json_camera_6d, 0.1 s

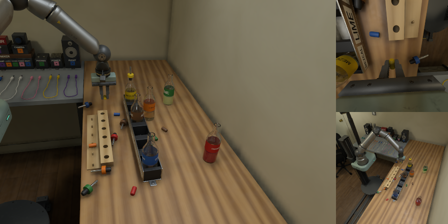R -314 -78 1171, -10 81 58, -95 9 -29, 15. Base. Camera 655, 9 -84 -53
{"arm": {"position": [-0.314, -0.078, 1.171], "rotation": [0.285, 0.585, -0.759, -0.953, 0.089, -0.289], "gripper": 0.015}, "base": [0.000, 0.000, 0.000]}

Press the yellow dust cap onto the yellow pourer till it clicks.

{"arm": {"position": [-0.292, -0.089, 1.147], "rotation": [0.517, 0.453, -0.726, -0.854, 0.215, -0.473], "gripper": 0.000}, "base": [0.000, 0.000, 0.000]}
